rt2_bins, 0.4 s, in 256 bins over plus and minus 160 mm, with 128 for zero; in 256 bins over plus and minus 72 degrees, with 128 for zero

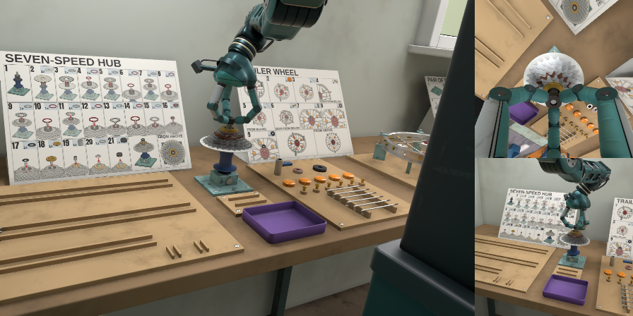R 563 -165 149, 0 0 -100, 25 -97 0, 19, tips 0 -18 135, 16 9 135, -15 9 135. Base. Camera -198 317 367, 79 -53 -32, -52 -84 11

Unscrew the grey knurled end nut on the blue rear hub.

0 127 127 128 128 127 141 214 128 122 130 136 132 132 121 131 131 128 128 128
